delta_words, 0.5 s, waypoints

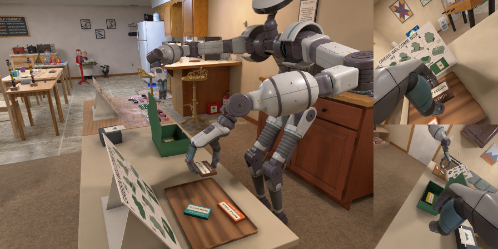R -159 349 1487, 0 100 0, 22 0 -97, 34, tips 22 31 153, 29 86 154, 6 86 155. L 49 452 786, -3 100 -2, 94 3 34, 54, tips 21 -15 153, 30 -89 154, 6 -89 154. Base. Camera 586, -1 35 94, 100 2 0

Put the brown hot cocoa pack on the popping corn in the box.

R right 0 close 1t500500500i500500500m500500499 L left 36 up 10 away 189 cw 1 close 15t500491499i500503500m500502500 B500500500
